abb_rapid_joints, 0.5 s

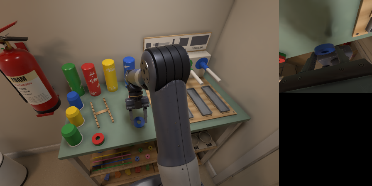R joints -7 40 84 4 90 5, 404 56 62, -57 1 -82, 0 -100 -1, 57. Torso joints 407. Base. Head -12 44. Camera 22 137 637, 70 -15 -70, -21 -98 0
MoveAbsJ [-6.6,40.1,84.1,4.1,90.1,5.0], vmax, fine, tool0;
g_MoveTo 56.6;
Set_torso [407.1];
Set_base [0.0,0.0,0.0];
Set_head [-12.1,44.0];

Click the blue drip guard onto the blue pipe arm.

MoveAbsJ [10.9,28.8,91.3,-2.9,73.5,-10.3], vmax, fine, tool0;
g_MoveTo 46.8;
Set_base [0.2,0.1,0.0];
